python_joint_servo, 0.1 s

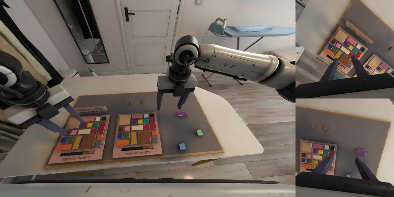R joints 86 32 -82 108 -92 96 -108, 417 -100 925, 1 1 -100, 8 -100 -1, 88. L joints 126 75 -123 134 -82 86 -74, 317 300 934, 0 0 -100, 76 -65 0, 55. Torso joints 339. Base. Head 0 50. Camera 147 0 1304, 64 0 -77, 0 -100 0
right.servo_j([1.500, 0.552, -1.424, 1.884, -1.598, 1.683, -1.892])
right.gripper.move(0.088)
left.servo_j([2.206, 1.317, -2.143, 2.341, -1.431, 1.500, -1.299])
left.gripper.move(0.055)
torso.move(0.339)
base.move(0.000, 0.000, 0.000)
head.move(0.001, 0.871)

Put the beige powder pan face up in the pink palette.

right.servo_j([1.505, 0.691, -1.404, 1.920, -1.576, 1.703, -1.994])
left.servo_j([2.206, 1.316, -2.143, 2.341, -1.431, 1.500, -1.297])
